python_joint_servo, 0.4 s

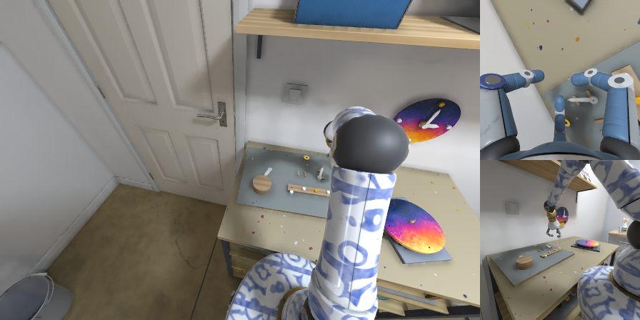R joints -13 31 -19 99 -30 38 -96, 594 -130 106, 25 -47 -85, -36 77 -53, 44, tips 0 -35 137, 24 13 133, -25 14 133. Torso joints 522. Base. Camera 16 171 685, 65 17 -74, 25 -97 0
arm.servo_j([-0.226, 0.544, -0.329, 1.736, -0.523, 0.663, -1.668])
arm.gripper.move(0.044)
arm.move_thumb(0.000, -0.035, 0.137)
arm.move_index(0.024, 0.013, 0.133)
arm.move_middle(-0.025, 0.014, 0.133)
torso.move(0.522)
base.move(0.000, 0.000, 0.000)

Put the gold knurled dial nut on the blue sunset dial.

arm.servo_j([-0.051, 0.746, -0.093, 1.302, -0.208, 0.983, -1.869])
arm.gripper.move(0.029)
arm.move_thumb(0.000, -0.027, 0.134)
arm.move_index(0.015, 0.008, 0.129)
arm.move_middle(-0.015, 0.009, 0.129)
